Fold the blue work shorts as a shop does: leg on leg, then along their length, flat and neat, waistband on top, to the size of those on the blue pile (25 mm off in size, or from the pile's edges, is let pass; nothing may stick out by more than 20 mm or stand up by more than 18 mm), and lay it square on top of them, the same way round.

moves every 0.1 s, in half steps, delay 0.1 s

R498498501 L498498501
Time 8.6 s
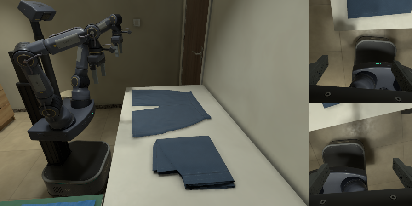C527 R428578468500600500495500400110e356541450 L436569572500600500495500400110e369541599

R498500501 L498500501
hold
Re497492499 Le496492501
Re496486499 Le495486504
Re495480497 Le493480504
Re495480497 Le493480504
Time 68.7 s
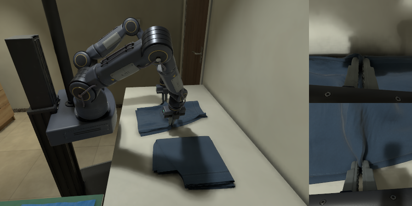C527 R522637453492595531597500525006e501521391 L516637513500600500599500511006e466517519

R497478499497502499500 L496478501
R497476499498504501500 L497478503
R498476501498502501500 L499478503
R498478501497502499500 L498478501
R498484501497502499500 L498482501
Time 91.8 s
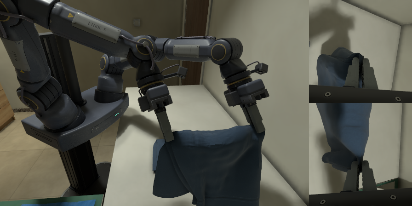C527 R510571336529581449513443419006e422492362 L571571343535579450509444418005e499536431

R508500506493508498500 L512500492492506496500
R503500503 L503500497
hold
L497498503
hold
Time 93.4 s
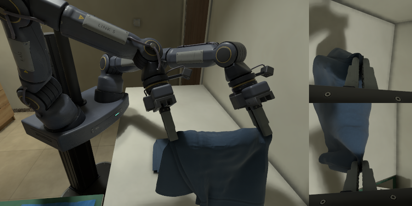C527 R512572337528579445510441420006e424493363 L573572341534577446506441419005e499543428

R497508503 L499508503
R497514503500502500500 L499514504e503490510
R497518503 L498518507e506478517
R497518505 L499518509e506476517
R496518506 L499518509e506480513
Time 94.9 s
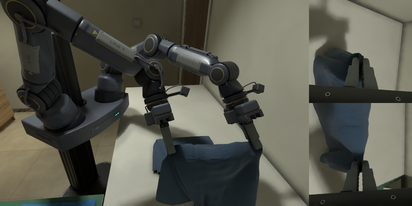C527 R512587341526579444508441420006e432496364 L573587345534577446506441420005e503532437

R495516518 L498516520
R495514518499500503500 L497514518
R495510518 L498510520498502501500
R496510520498502501500 L498510520
R496508520 L499506521
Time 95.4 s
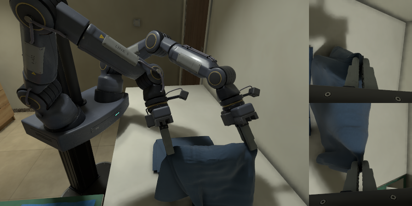C527 R511591345525579444509440420006e435497365 L572591349533577445506440420005e504529441

R494506521 L496504520
R495502523498500501500 L497504522498500501500
R495502525 L497504524
R495502525 L498504526498502501500
R495504525498502501500 L498502526
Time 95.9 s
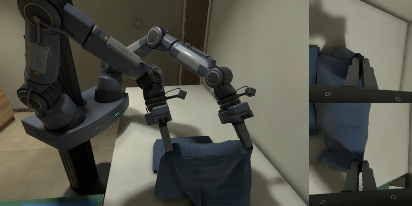C527 R511593351525578443509439421006e437497368 L572593355532576444506439421005e506525447

R494504527 L498502526
R494504527 L498502526498500501500
R495502525e509506503 L498502526
R495502525 L498502526
R495504523499502503500 L497502524498502501500
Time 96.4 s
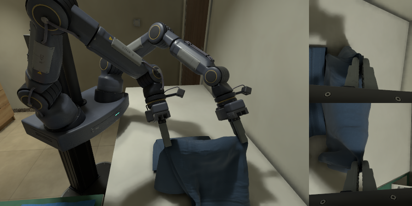C527 R510594357524578442508439421006e440498370 L572594361531576443506439421005e507522452

R495504525 L497502524
R495504525 L497504524
R495504525497500499500 L497504524
R495504523 L497504522498500501500
R495504523 L499504521
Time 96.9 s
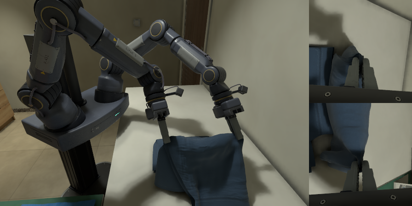C527 R510596363524577441508438422006e442498373 L571596367530576442505438422005e508520458

R495504523498502501500 L499504523496502499500
R495506523496502501500 L497504524
R497506522 L497506524
R494506521 L497504522498500501500
R494506521498500501500 L497504522
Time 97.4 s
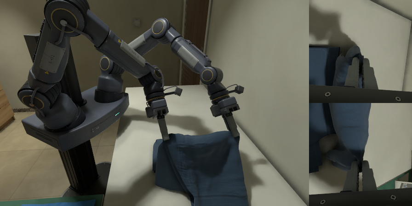C527 R510597368523576439508436423006e445499376 L571598372529575440505437423005e510519463

R495506523 L497506522498500501500
R495506525498502501500 L499506521
R495506523498502501500 L499506521498502501500
R496506520 L498504520496502499500
R495506518497500499500 L499506521
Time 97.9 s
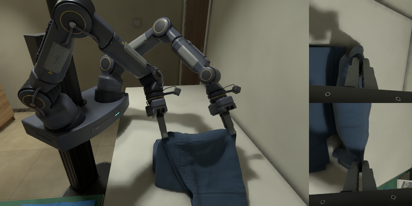C527 R509600374522575438508435424006e448501381 L570600378528574439505435424005e512519469

R497504516 L497504516
R496502512498500501500 L497502511
hold
L499498503
hold
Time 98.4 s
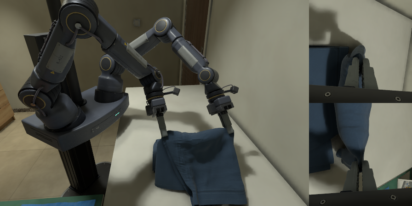C527 R509601377522575437508435425006e449501382 L570601381528574438505435424005e512519472

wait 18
R496500501
R497500503 L499500504498500501500
R496502508 L498502507
R496504512498502501500 L498504513
R495506516 L497504516497500499500
R495508518496502499500 L495506518
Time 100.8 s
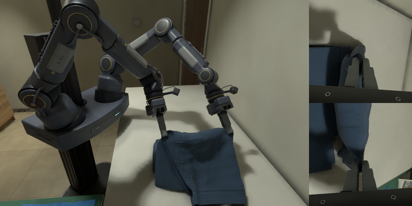C527 R509602378522574437508434425006e451502384 L570602383527573437505434425005e513520474

R495508518 L496508520496500499500
R495508518 L495506518
R495508518498500501500 L498508520496502501500
R495510518496500501500 L497508518
R495510518496500499500 L498510520498500501500
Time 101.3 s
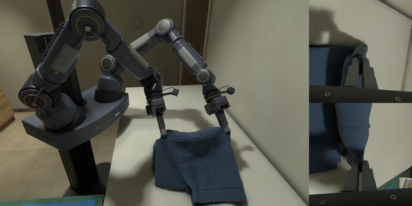C527 R509604383522573435508432427006e454504388 L570604387526572435505432427005e515522480

R495510518 L495508518497500499500
R495508516497502499500 L495508518496500499500
R495508516498502501500 L497508518
R495510518496500501500 L497508516496500501500
R495510518 L495510516
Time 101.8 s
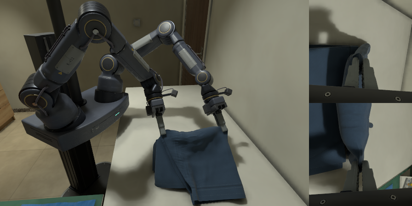C527 R508607388521571433508431428006e457507393 L569607392525570433505430429005e516524486

R495510516497502499500 L495510518497502499500
R495510516497502499500 L497508518497502499500
R495510516 L497510518496500501500
R495510516496500501500 L497510516496500501500
R497510516 L496510514
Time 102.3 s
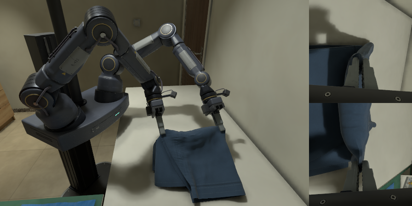C527 R508610392521570431507429430006e459510397 L569610396524569431506428430005e518527492

R497510516 L497510516497500499500
R495512516497502499500e514518510 L495510516
R495512516496502499500 L495510518496502501500
R494512515 L497510516
R496510514498500501500 L499510515496502501500
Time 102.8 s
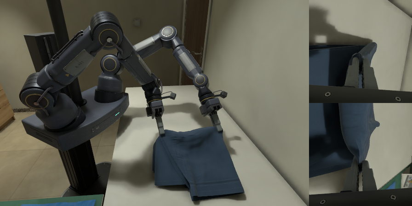C527 R508614396520567429507427432006e462514401 L568614401523567429505427432005e519531498

R494512515498500501500 L496512514
R495512516496502501500 L497512516496500499500
R497512516 L497512516
R496512514497502499500 L497510516498502501500
R496512512497500499500 L496510514498502501500
